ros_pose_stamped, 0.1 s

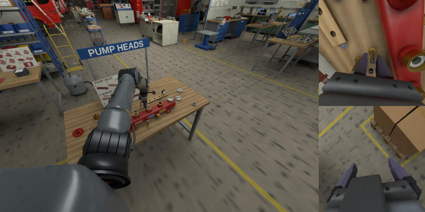R 349 -220 853, 48 0 -88, 0 -100 0, 94. L 91 865 890, 0 0 -100, -1 -100 0, 26. Base. Head 86 43. Camera 166 83 1609, 5 73 -68, 100 -7 0
right_pose: {position: {x: 0.3487, y: -0.2195, z: 0.8528}, orientation: {x: -0.969, y: 0.000, z: -0.245, w: 0.002}}
right_gripper: {position: 0.0940}
left_pose: {position: {x: 0.0906, y: 0.8654, z: 0.8902}, orientation: {x: -1.000, y: 0.003, z: 0.001, w: 0.002}}
left_gripper: {position: 0.0264}
base: {forward: 0.0000, left: 0.0000, turn_left: 0.000}
head: {pan: 1.499, tilt: 0.753}

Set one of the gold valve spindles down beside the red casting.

left_pose: {position: {x: 0.0905, y: 0.8655, z: 0.8904}, orientation: {x: -1.000, y: 0.003, z: 0.002, w: 0.002}}
left_gripper: {position: 0.0004}
